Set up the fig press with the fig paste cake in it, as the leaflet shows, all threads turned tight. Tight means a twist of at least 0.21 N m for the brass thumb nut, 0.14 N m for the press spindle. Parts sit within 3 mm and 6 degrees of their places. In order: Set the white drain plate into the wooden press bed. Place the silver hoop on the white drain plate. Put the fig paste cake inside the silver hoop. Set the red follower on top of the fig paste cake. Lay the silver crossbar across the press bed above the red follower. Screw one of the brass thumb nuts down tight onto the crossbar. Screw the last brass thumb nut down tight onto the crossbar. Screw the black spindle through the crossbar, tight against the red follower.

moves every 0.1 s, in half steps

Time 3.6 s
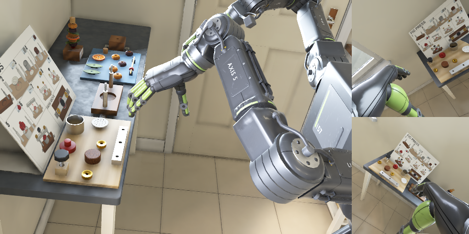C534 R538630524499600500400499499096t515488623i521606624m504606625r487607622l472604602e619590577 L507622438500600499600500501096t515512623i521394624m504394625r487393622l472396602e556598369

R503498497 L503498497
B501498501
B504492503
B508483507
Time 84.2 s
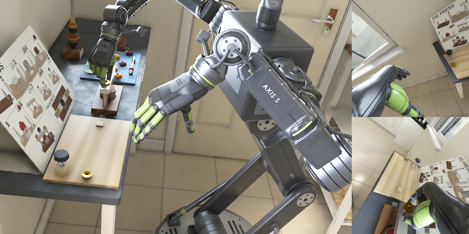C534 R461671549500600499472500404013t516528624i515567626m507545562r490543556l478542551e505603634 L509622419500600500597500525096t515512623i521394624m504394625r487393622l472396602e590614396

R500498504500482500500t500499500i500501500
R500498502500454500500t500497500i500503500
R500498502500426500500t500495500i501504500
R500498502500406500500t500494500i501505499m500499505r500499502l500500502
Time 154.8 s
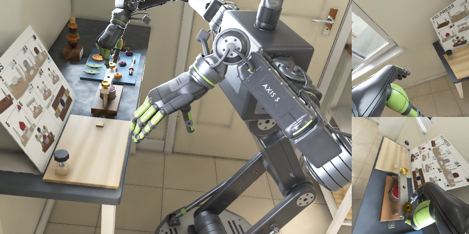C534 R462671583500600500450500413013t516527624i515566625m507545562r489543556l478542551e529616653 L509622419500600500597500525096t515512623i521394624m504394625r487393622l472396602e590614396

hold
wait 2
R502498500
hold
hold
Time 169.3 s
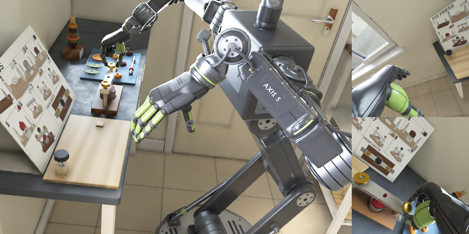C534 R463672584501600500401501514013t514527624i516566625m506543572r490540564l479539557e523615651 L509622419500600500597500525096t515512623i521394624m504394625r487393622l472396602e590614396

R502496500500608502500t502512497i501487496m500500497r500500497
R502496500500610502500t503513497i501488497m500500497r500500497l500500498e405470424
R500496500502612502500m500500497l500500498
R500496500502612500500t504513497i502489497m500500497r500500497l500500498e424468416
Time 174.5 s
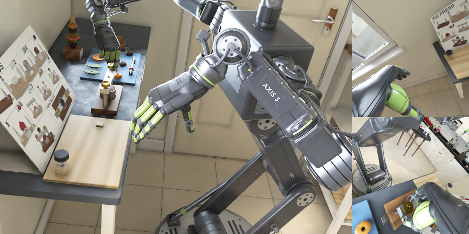C534 R462672583500600501560501420022t516522624i515572625m507545564r490542557l478541552e506611638 L509622419500600500597500525096t515512623i521394624m504394625r487393622l472396602e590614396

R504498502500392498500m500498508r500498506l501498505
R502498502500392498500m500500506e446492432
R502498502500390500500m500500502r500500504l500500503
R502496504502390500500m500500502r500500502l500500502
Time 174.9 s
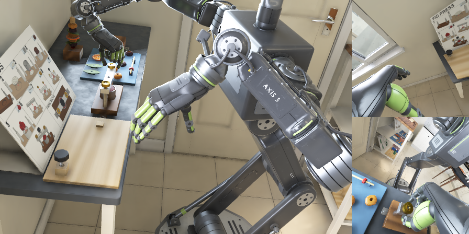C534 R463672583500600499600500491022t516521624i515572625m507543572r490541563l478539557e495609624 L509622419500600500597500525096t515512623i521394624m504394625r487393622l472396602e591614396

R502496504502392500500m499500502r500500502e478482460
R502498504500392500500e487462465
R502498504500392500500r500500502l501500501
R502498504500392500500
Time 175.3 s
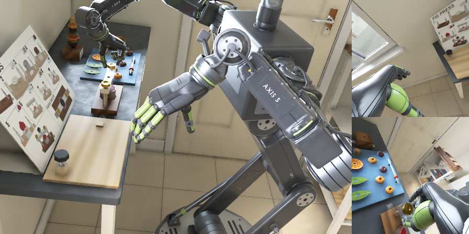C534 R463672583499600500574501567022t516521624i515573625m506543574r490541565l478539559e492603617 L509622419500600500597500525096t515512623i521394624m504394625r487393622l472396602e591614396

R502498502500392498500
R500498502500392498500e513482515
R500500504500392500500
R502500504500394500500
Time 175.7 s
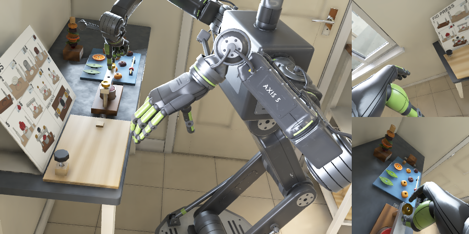C534 R463672583500600500500500600022t516521624i515573625m506543574r490541566l479539559e496600621 L509622419500600500597500525096t515512623i521394624m504394625r487393622l472396602e591614396

R502500502500394498500t499500500
R500500502500392498500
R500500502500392498500
R502500500498392498500e578548584
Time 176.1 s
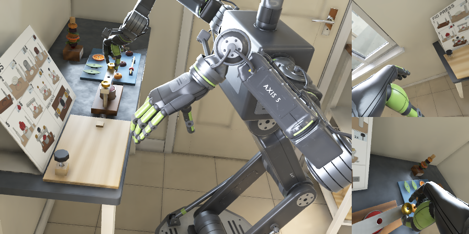C534 R463672583501600500427501568022t515521624i515573625m506543574r490541566l479539559e506602636 L509622419500600500597500525096t515512623i521394624m504394625r487393622l472396602e591614396

R502498500498392500500
R500498502500398500500
R500498500500402500500
R500500500498410500500
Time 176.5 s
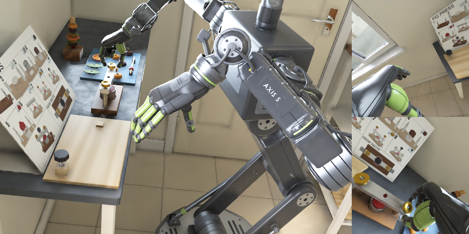C534 R463672583501600501400501496022t515521624i515573625m506543574r490541566l479539559e524613651 L509622419500600500597500525096t515512623i521394624m504394625r487393622l472396602e590614396

R500500500498416498500
R498500500498424498500
R498498502498454500500
R500498502498484502500
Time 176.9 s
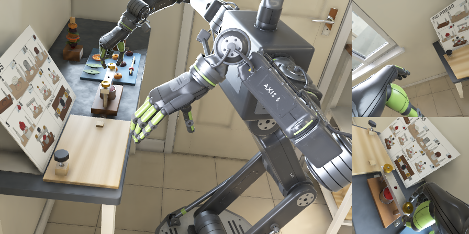C534 R462672583501600500415501447022t515521624i515573625m506543574r490541566l479539559e531617655 L509622419500600500597500525096t515512623i521394624m504394625r487393622l472396602e590614396

hold
hold
R502498500500502500500t500505500i500494500
R500498500500504500500
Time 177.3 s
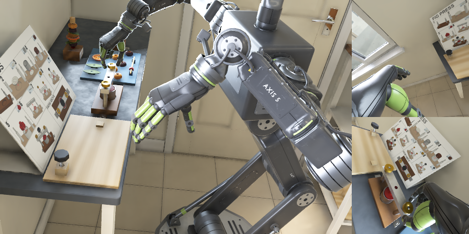C534 R462672583500600500416500446020t515522624i515572626m506543574r490541566l479539559e532618655 L509622419500600500597500525096t515512623i521394624m504394625r487393622l472396602e590614396

R500498500500506500500i500494500
R502498502500512500500t500504500i500494500
R502498502500534500500t500499500i500494500
R502498502500558500500t501503499i501495498r500500499
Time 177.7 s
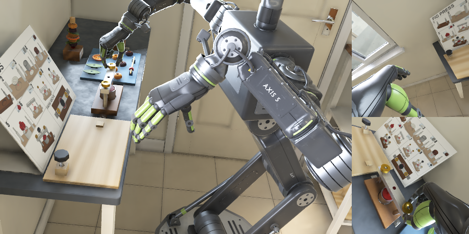C534 R462672584500600500409500458015t514525624i515567626m506543574r490541566l479539559e531617654 L509622419500600500597500525096t515512623i521394624m504394625r487393622l472396602e590614396

R502498502502576500500t501508498i501491497m500500498r500500497l500500498
R504498502502588500500t502512497i502488496m501500497
R502496502500598502500t501512497i501487496r500500497l501500497
R502496502500606502500t501510498i501488497m500500497r500500497
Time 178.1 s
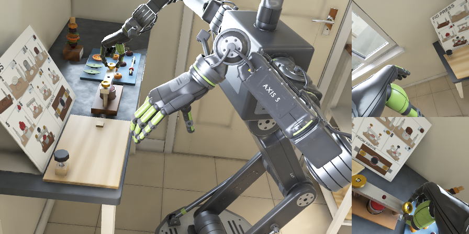C534 R463673584501600500402501521013t515526624i515565625m507543571r490541563l479539557e519613648 L509622419500600500597500525096t515512623i521394624m504394625r487393622l472396602e590614396

R502494502500610502500t501506499i501493498m500500497l501501498
R502494502502612502500t501508498i501492498m500500497r500500497l500500498
R502494502502612502500t501510498i501491498m500500497l500500498e425482420
R502496502500612500500t502512497i501491497m500500497r500500497l500500498e441460419
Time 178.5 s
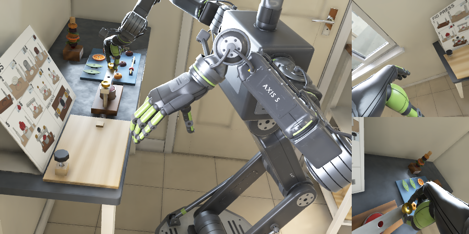C534 R463673583500600499450500587014t513525624i515565625m507543568r490541560l479540554e501608631 L509622419500600500597500525096t515512623i521394624m504394625r487393622l472396602e590614396

R502496504500612500500t503513497i502489497m500500497l500501498e455456428
R500494502500614502500m500500497r500501497l500501498
R500494502500614502500m500501498l500501498
R500494502500612502500t504513497m500501498
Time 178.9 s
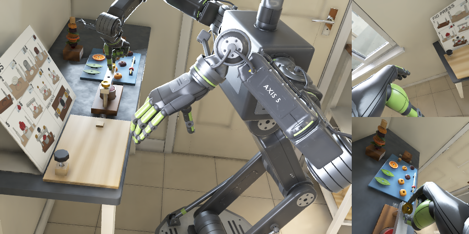C534 R463673583499600500532500595014t513526624i516565625m507544564r490541557l478541552e493604619 L509622418500600500597500525096t515512623i521394624m504394625r487393622l472396602e591614396

R498494502498612502500
R498496502498614502500t505513497m500501499r499501499l500501499
R498496502498614502500
R498496504498612502500
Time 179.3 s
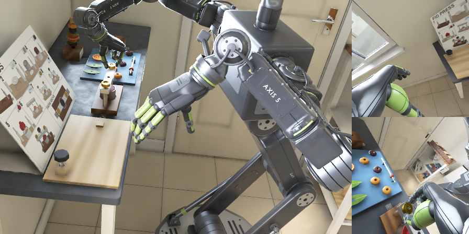C534 R463673582500600501592500539014t513526624i516565625m507545563r490542556l478542551e492609619 L509622419500600500597500525096t515512623i521394624m504394625r487393622l472396602e591614396

R498496504496614502500e521510538
R498496504496614502500
R500496504498614502500
R500496504498614502500
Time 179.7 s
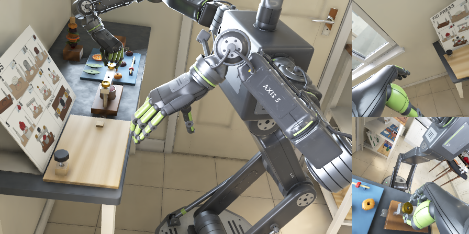C534 R463673582500600502590500457014t514526624i516565625m507545562r490542556l478542551e498611629 L509622419500600500597500525096t515512623i521394624m504394625r487393622l472396602e591614396

R500496504498614504500e564504571
R500498504498614504500
R500498504498614504500
R500498504498614502500
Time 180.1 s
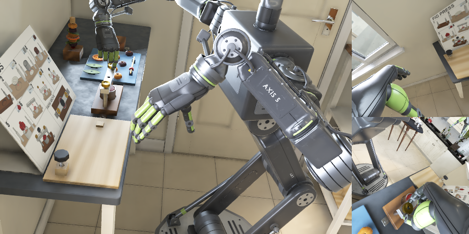C534 R462673583501600502538502408014t513527624i516565625m507545562r490542556l478542551e513613644 L509622419500600500597500525096t515512623i521394624m504394625r487393622l472396602e591614396

R500498504498608502500
R500498504498598504500t508511498r500501500
R502498500500496500500
hold
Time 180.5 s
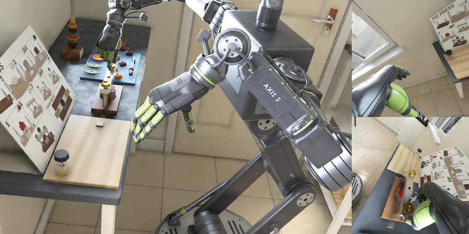C534 R463672583501600502472502404013t514527624i516566625m507545562r490542556l478542551e522615650 L509622419500600500597500525096t515512623i521394624m504394625r487393622l472396602e590614396

hold
R502498502t500512497i501489497
hold
Rt499511497i501490497
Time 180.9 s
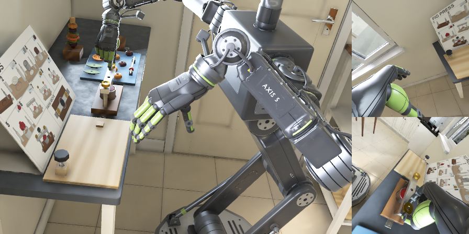C534 R462672583502600502490502401014t518527624i515566625m507545562r490543556l478542551e521615649 L509622419500600500597500525096t515512623i521394624m504394625r487393622l472396602e590614396

R502498502500494500500t500505499i501495499
R502498502500484500500t501499500i501500500
R502498502500460500500t501497500i500502500
R502498502500432500500t501495500i501504500
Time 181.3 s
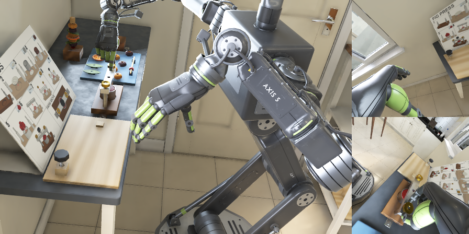C534 R463673583501600502505502400016t518526624i515568626m507545562r490543556l478542551e518614647 L509622419500600500597500525096t515512623i521394624m504394625r487393622l472396602e590614396

R500496502500420500500t500495500
R502496502500418498500t500497500i500502500
R502496502500418498500t499499500m500499505r500499502l500499501e445486451
R502496502500420500500t498500500i500501500m500499506r500498506l501498505
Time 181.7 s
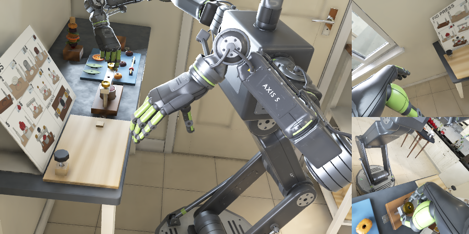C534 R463672583500600503556502417022t518521624i515571625m507545563r490543556l478542551e506612637 L509622419500600500597500525096t515512623i521394624m504394625r487393622l472396602e590614396

R502496500500444500500t497500500i500501500m500500506r500499505l500498504
R502498500500478500500m500500506r500499503l501498506
R502498502500496500500m500499505r500500502
Rm500499504r500500502l501499504
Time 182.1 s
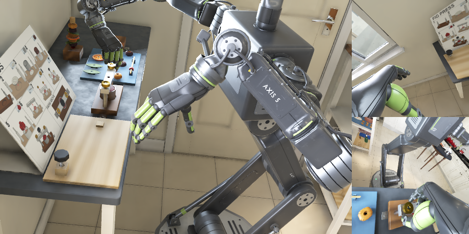C534 R463672583499600502580502440022t516521624i515572626m507544572r490541562l478539557e502612633 L509622419500600500597500525096t515512623i521394624m504394625r487393622l472396602e591614396

Rt500502500i500497500m499500503r500499504
R500500498500500500500t500505500i500495500
R500502496500498500500i500495500m500500501
Rt500504500i500494500r500500501
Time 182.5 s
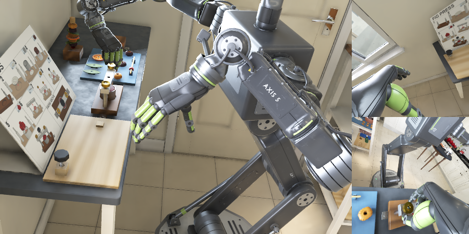C534 R463673583500600502580502441016t516525624i515569626m506544574r490540565l479539559e501612632 L509622419500600500597500525096t515512623i521394624m504394625r487393622l472396602e590614396

R502500500t499504500i499500500
hold
Rt500509498i501488497m500500499
Rt502523492i504473491m500500497r500500497l500501498
Rt504535484i507462482l501500497
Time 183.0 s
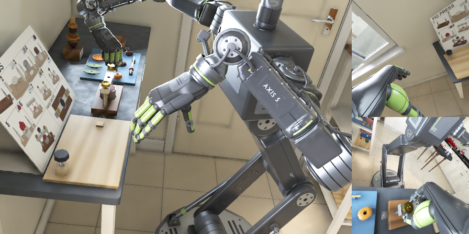C534 R463673583500600502581502441012t515528624i515567626m507543573r490540565l479539559e501612632 L509622419500600500597500525096t515512623i521394624m504394625r487393622l472396602e590614396

Rt504536484i508462482m500500497r500500497l501500497
Rt503537483m500500497r500500497l501501497
Rm500500497r500500497l501501497
R502498502500506500500m500500497
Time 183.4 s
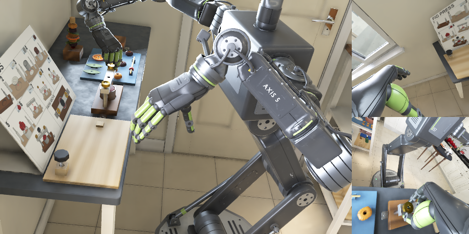C534 R462673583500600502580502441011t516529624i515566625m507544569r490540561l479540555e501612632 L509622419500600500597500525096t515512623i521394624m504394625r487393622l472396602e590614396

R502498500500516500500m500500497r500501497l500500498
R502498500500524502500
R502498500500524502500m500500497r500501497l500500498
R502498500500524502500
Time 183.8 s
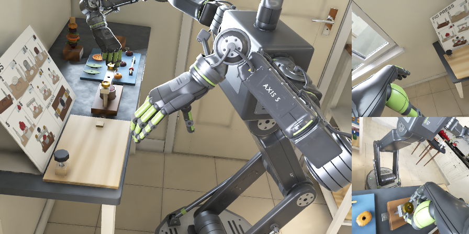C534 R463673583500600503571502429011t513529624i515566625m507544566r490541558l479540553e504612635 L509622419500600500597500525096t515512623i521394624m504394625r487393622l472396602e590614396

R500498498500524500500t507536484m500500497r500501498l500501499
R500498498500524500500
R500498498498524502500
R500498498500524502500t510536484m500501499r499502499l500501499
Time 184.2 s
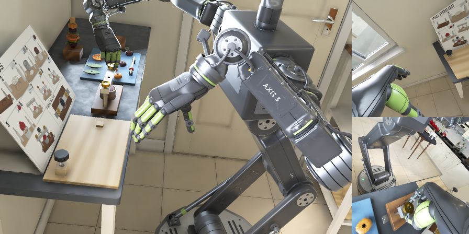C534 R463673583501600502557502418011t510529624i515565625m507544563r490542556l478541552e507613638 L509622419500600500597500525096t515512623i521394624m504394625r487393622l472396602e590614396

R500498498500526502500
R498498498500526502500t512536483
R498498498500526502500
R498498498500520500500t514537483
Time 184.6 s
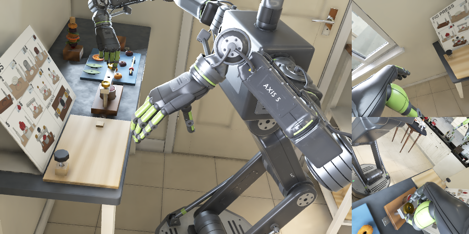C534 R463673583501600503541502409011t509528623i516565625m507545563r490543556l478542551e510613642 L509622419500600500597500525096t515512623i521394624m504394625r487393622l472396602e590614396

R498498498498514500500
R498498500500510502500
R498498500500510502500
R498498500500510502500t516538483i507465483
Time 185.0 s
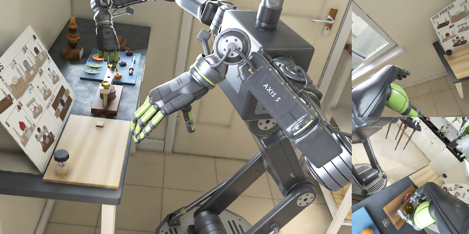C534 R463673583501600502534502406012t509528624i516564625m507545563r490543556l478542551e512614643 L509622419500600500597500525096t515512623i521394624m504394625r487393622l472396602e590614396

R498498500500510502500
R498500500500510502500
R498500500500510500500
R498498500500510500500t516538482
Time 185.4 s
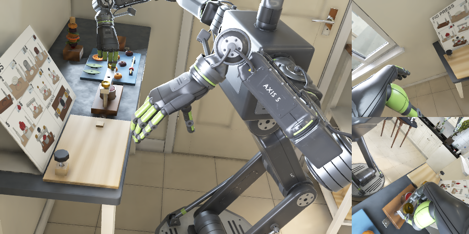C534 R463673583501600502528502404012t510528624i516564625m507545563r490543556l478542551e513614644 L509622419500600500597500525096t515512623i521394624m504394625r487393622l472396602e590614396

R500498500500510500500
R500500500500510502500
R500500500500510502500t517539482i506466484
hold
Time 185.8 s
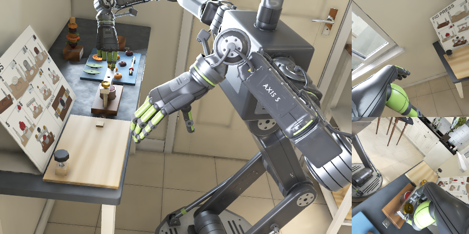C534 R463673583501600502522502402012t510528624i516564625m507545563r490543556l478542551e514614645 L509622419500600500597500525096t515512623i521394624m504394625r487393622l472396602e590614396

R500498500500504500500
hold
Rt517539481
Rt515536485i504467484
Rt508517495i501485495
Rt500499500i499500500
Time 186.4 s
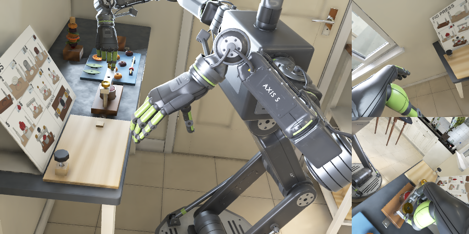C534 R462673583501600502521502402012t511527624i518564625m507545563r490543556l478542551e514614645 L509622419500600500597500525096t515512623i521394624m504394625r487393622l472396602e590614396

R502500502t500497500i499503500
Rt501496500i500504500
R502498502500496500500t503490500i500510500m500499504r500499502l500499501
R502498502500488500500t503492500i499511500m500499506r500498506l501498505
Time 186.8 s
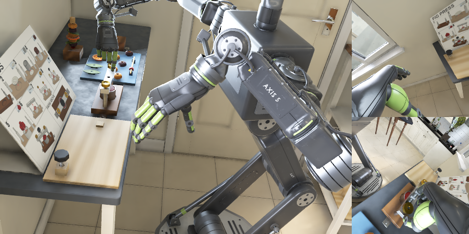C534 R462673583501600502523502403023t512520624i517572626m507544565r490542557l478541551e514614645 L509622419500600500597500525096t515512623i521394624m504394625r487393622l472396602e590614396

R502496500500468500500t502496501i498509500m499500507r500499504l500499504e474490480
R502494500500444500500t502500501i499503500m499500506r501497504l500499503
R502494500500420500500i499499500m500500505r500498504l500500502
R504494500500402500500t501501500i500497500m500500504
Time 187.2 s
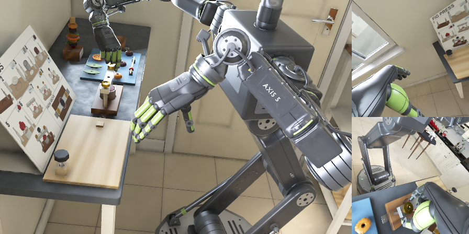C534 R463672583500600502566502425027t515518625i515577626m506544572r490539563l478540556e506612638 L509622419500600500597500525096t515512623i521394624m504394625r487393622l472396602e590614396

R502490500500394500500r500500502l501500502
R504490500502392500500r500500502e448486436
R504492502502392500500l500500502e457480440
R504492502502392498500r500501502l500500502e467482449
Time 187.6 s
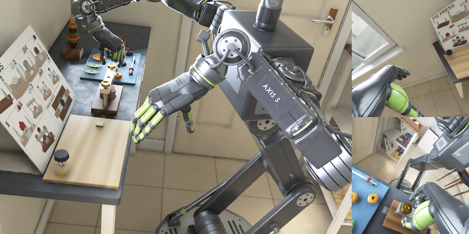C534 R463671582498600501600502497026t515519625i515575626m506544574r490539565l478540558e496610625 L509622419500600500597500525096t515512623i521394624m504394625r487393622l472396602e591614396

R504490502502392498500e476474456
R502492504500392500500e487454463
R503492506500392498500l501499501e496458476
R504492504500392498500e501476492
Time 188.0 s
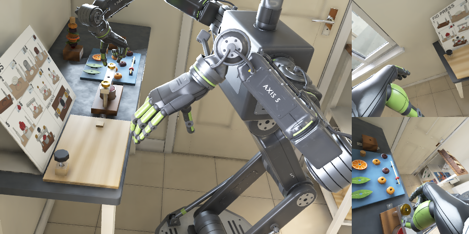C534 R463670583498600500569502572026t515519625i515575626m506544574r490540566l479539560e493602618 L509622419500600500597500525096t515512623i521394624m504394625r487393622l472396602e591614396

R502492504500394498500e509482507
R500494504500394498500e516484519
R502494504500392498500
R502494504500392500500
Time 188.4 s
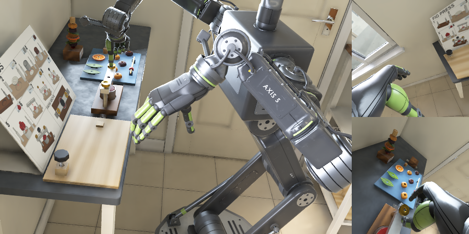C534 R464668583499600498494502600026t515519625i515575626m506544574r490540566l479539560e496599622 L509622419500600500597500525096t515512623i521394624m504394625r487393622l472396602e591614396

R500494504500394500500
R500494504500392498500
R500494502500392498500
R502494502500394498500
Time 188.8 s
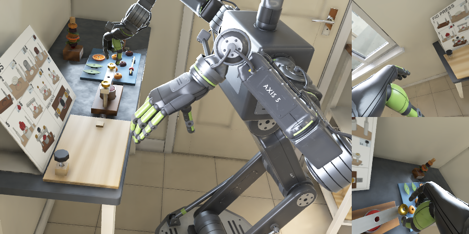C534 R463667583501600498423502564026t515519625i515575626m506544574r490540566l479539560e507601637 L509622419500600500597500525096t515512623i521394624m504394625r487393622l472396602e590614396

R502496502500426500500
R500496502500470502500
R500498500500494500500
hold
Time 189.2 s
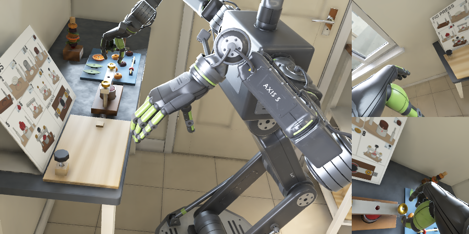C534 R463667584501600498410502543026t515519625i515575626m506544574r490540566l479539560e515605644 L509622419500600500597500525096t515512623i521394624m504394625r487393622l472396602e590614396

Rt500498500i499502500
R499492490500498500500t500495500i499505500
R498482474500494500500i500504500
R491482447500490500500
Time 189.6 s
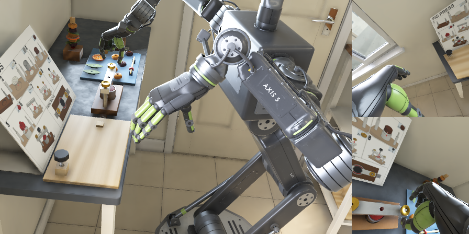C534 R462665579501600498409502541032t515514625i515579626m506544574r490540566l479539560e513604642 L509622419500600500597500525096t515512623i521394624m504394625r487393622l472396602e590614396

R487492421500484500500e447466444
R486498405500480502500e439466427
R483500399500480502500e441472421
R483502397500480500500e445478421
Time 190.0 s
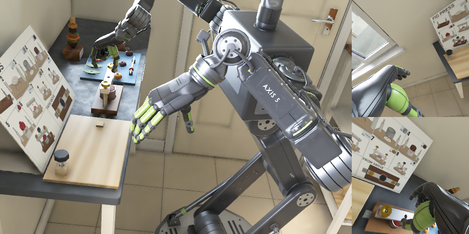C534 R459665558501600499404501527033t515514625i515579626m506544574r490540566l479539560e500597627 L509622419500600500597500525096t515512623i521394624m504394625r487393622l472396602e590614396

R485504397500480500500
R485502397498478502500
R485506399498478502500
R483508399500478502500
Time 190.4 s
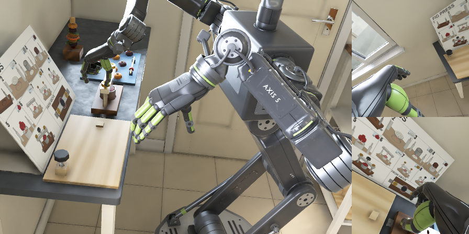C534 R456666534501600499401501511033t515514625i515579626m506544574r490540566l479539560e491595608 L509622419500600500597500525096t515512623i521394624m504394625r487393622l472396602e590614396

R483508399500478500500
R483510399500480500500
R483510399498480502500e482508413
R483510399498478502500
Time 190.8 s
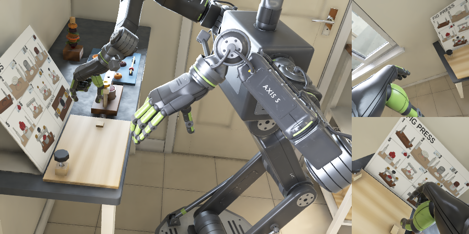C534 R452669511501600500400501495033t515514625i515579626m506544574r490540566l479539560e485597588 L509622418500600500597500525096t515512623i521394624m504394625r487393622l472396602e590614396

R483510401500478502500
R483510401500480502500
R483510399498480502500
R483510397498478502500
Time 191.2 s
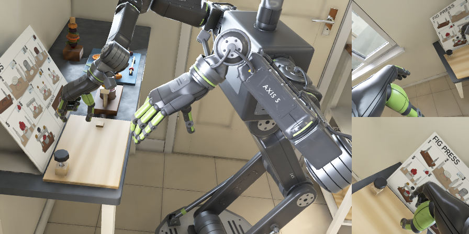C534 R448672488501600500402501479033t515514625i515579626m506544574r490540566l479539560e485602570 L509622419500600500597500525096t515512623i521394624m504394625r487393622l472396602e590614396

R481510399500478502500
R484510405500480502500
R486510411498482502500e517556424
R488514435498486502500e515564444
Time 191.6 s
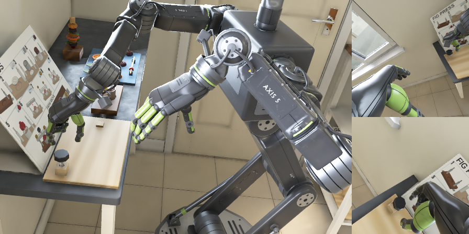C534 R446675467500600500407500464033t515514625i515579626m506544574r490540566l479539560e488611551 L509622418500600500597500525096t515512623i521394624m504394625r487393622l472396602e590614396

R491520465498492502500e511554467
R495516486e507534483
Re503514492
hold
